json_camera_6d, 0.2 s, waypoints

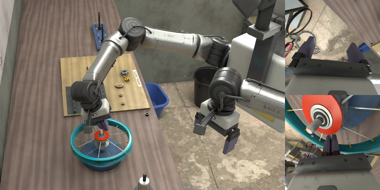R -139 111 1342, 31 71 64, -95 27 16, 2. L 198 116 1017, -5 80 60, -64 -48 60, 94. Base. Camera 1830, 5 -80 -60
{"right": {"position": [-0.139, 0.111, 1.342], "rotation": [0.062, 0.652, -0.755, -0.948, 0.274, 0.159], "gripper": 0.002}, "left": {"position": [0.198, 0.116, 1.017], "rotation": [-0.765, 0.355, -0.537, -0.642, -0.481, 0.598], "gripper": 0.094}, "base": [0.000, 0.000, 0.000]}

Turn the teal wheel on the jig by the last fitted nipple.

{"right": {"position": [-0.118, 0.115, 1.340], "rotation": [-0.197, 0.617, -0.762, -0.867, 0.254, 0.429], "gripper": 0.000}, "left": {"position": [0.198, 0.116, 1.018], "rotation": [-0.765, 0.355, -0.537, -0.642, -0.480, 0.598], "gripper": 0.094}, "base": [0.000, 0.000, 0.000]}
